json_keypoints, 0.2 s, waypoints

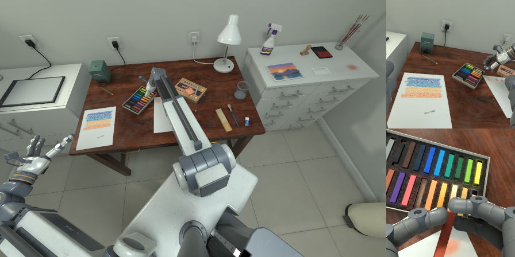R 677 -422 830, 56 9 -82, 38 -91 15, 2, tips 0 -11 129, 12 6 130, -12 10 131. L 600 85 1038, 59 -79 -17, -78 -61 17, 126, tips 0 75 145, 12 -74 147, -12 -74 147. Camera 2 -53 1575, 30 -39 -87, -79 -61 0
{"right": {"points": [609.9, -433.4, 929.2, 672.8, -412.4, 828.6, 681.1, -432.4, 831.9], "thumb": [0.0, -11.3, 129.4], "index": [11.5, 5.8, 129.7], "middle": [-11.5, 9.6, 130.8]}, "left": {"points": [530.1, 179.8, 1057.9, 543.7, 40.2, 1050.1, 657.0, 129.1, 1025.4], "thumb": [0.0, 75.2, 145.4], "index": [11.5, -74.1, 146.5], "middle": [-11.5, -74.1, 146.5]}}

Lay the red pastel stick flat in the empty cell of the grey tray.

{"right": {"points": [631.6, -403.2, 916.8, 697.0, -377.6, 819.0, 705.4, -395.5, 822.0], "thumb": [0.0, -8.8, 128.0], "index": [11.5, 6.1, 129.7], "middle": [-11.5, 7.1, 129.7]}, "left": {"points": [529.9, 179.6, 1057.8, 543.5, 40.0, 1050.1, 656.8, 128.9, 1025.5]}}
